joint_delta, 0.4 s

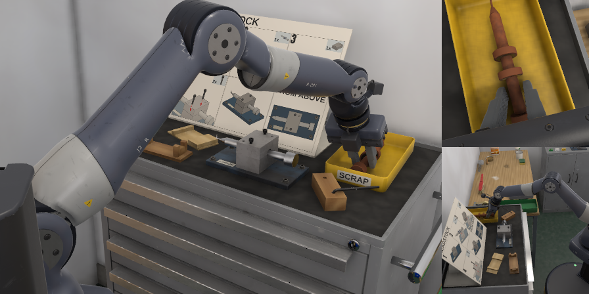R joints 61 57 49 3 46 -26, 410 -621 28, 26 -40 -88, -63 -76 15, 25. Torso joints 531. Base. Camera -567 -170 526, 90 -13 -42, -14 -99 2

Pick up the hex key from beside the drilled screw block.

R500494508501497500502
